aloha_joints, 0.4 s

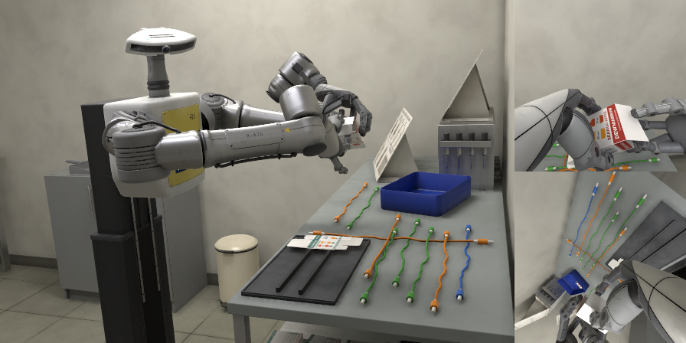R joints 69 70 -62 93 -38 54 -70, 628 -111 367, 3 99 11, 11 11 -99, 63, tips 15 28 134, 25 64 135, 5 150 123, -11 64 131. L joints 73 29 -44 122 41 -105 106, 619 -43 355, 18 -47 -87, -97 -25 -7, 63, tips 12 -10 134, 26 -88 136, 8 -91 135, -11 -46 60. Torso joints 733. Base. Camera 945 -1412 563, -38 90 -21, 92 37 -7
[1.270, 0.512, -0.766, 2.137, 0.707, -1.828, 1.858, 0.61, 0.012, -0.010, 0.134, 0.026, -0.088, 0.136, 0.008, -0.091, 0.135, -0.011, -0.046, 0.060, 1.200, 1.217, -1.075, 1.627, -0.670, 0.941, -1.219, 0.60, 0.015, 0.028, 0.134, 0.025, 0.064, 0.135, 0.005, 0.150, 0.123, -0.011, 0.064, 0.131, 0.733, 0.000, 0.000, 0.000]

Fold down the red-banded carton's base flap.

[1.269, 0.513, -0.765, 2.139, 0.708, -1.828, 1.859, 0.46, 0.006, -0.028, 0.132, 0.026, -0.082, 0.135, 0.007, -0.081, 0.133, -0.011, -0.046, 0.061, 1.188, 1.217, -1.087, 1.621, -0.691, 0.945, -1.231, 0.60, 0.015, 0.028, 0.134, 0.025, 0.064, 0.135, 0.005, 0.150, 0.123, -0.011, 0.065, 0.131, 0.733, 0.000, 0.000, 0.000]
